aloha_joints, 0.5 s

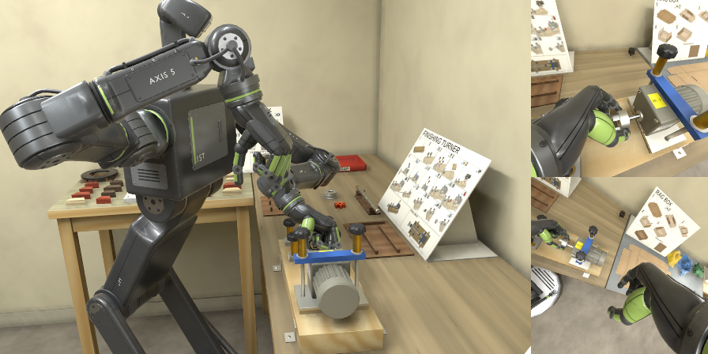R joints 127 68 -99 111 104 -94 27, 386 -301 1169, -33 -10 -94, 90 27 -34, 26, tips 15 18 124, 15 75 126, 7 44 74, -10 40 66, -22 39 60. L joints 52 20 -85 122 6 -93 136, 412 -55 914, 26 -58 -77, -86 -50 8, 21, tips 14 -21 124, 15 -70 125, 6 -45 63, -10 -42 56, -22 -42 51. Torso joints 450. Base. Camera 734 -949 1407, -43 85 -29, 90 44 -5
[0.903, 0.342, -1.481, 2.123, 0.111, -1.619, 2.368, 0.22, 0.014, -0.021, 0.124, 0.015, -0.070, 0.125, 0.006, -0.045, 0.063, -0.010, -0.042, 0.056, -0.022, -0.042, 0.051, 2.214, 1.186, -1.722, 1.937, 1.818, -1.635, 0.474, 0.27, 0.015, 0.018, 0.124, 0.015, 0.075, 0.126, 0.007, 0.044, 0.074, -0.010, 0.040, 0.066, -0.022, 0.039, 0.060, 0.450, 0.000, 0.000, 0.000]

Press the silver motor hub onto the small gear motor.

[0.907, 0.312, -1.473, 2.085, 0.117, -1.613, 2.359, 0.06, 0.018, -0.042, 0.119, 0.018, -0.050, 0.120, 0.006, -0.045, 0.063, -0.010, -0.042, 0.056, -0.022, -0.042, 0.051, 2.214, 1.187, -1.722, 1.937, 1.819, -1.635, 0.474, 0.27, 0.015, 0.019, 0.124, 0.015, 0.075, 0.126, 0.007, 0.044, 0.073, -0.010, 0.040, 0.065, -0.021, 0.039, 0.060, 0.450, 0.000, 0.000, 0.000]
